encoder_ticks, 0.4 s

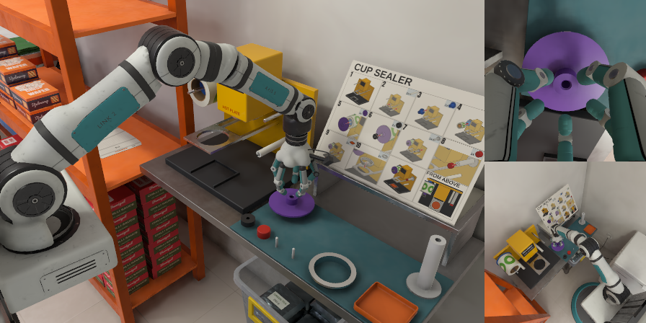R joints 1 53 72 0 54 -149, 721 -10 894, 0 0 -100, -85 53 0, 53, tips 0 -35 146, 33 -11 147, 21 28 147, -20 28 147, -33 -11 147. Torso joints 704. Base. Camera 6 -747 1619, 50 68 -53, 81 -59 0
2059,2656,2868,2048,2666,356,53,0,-35,146,33,-11,147,21,28,147,-20,28,147,-33,-11,147,704,0,0,2048

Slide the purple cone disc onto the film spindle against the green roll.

2059,2693,2857,2048,2639,355,54,0,-35,147,33,-11,147,21,28,147,-21,28,147,-33,-11,147,704,0,0,2048
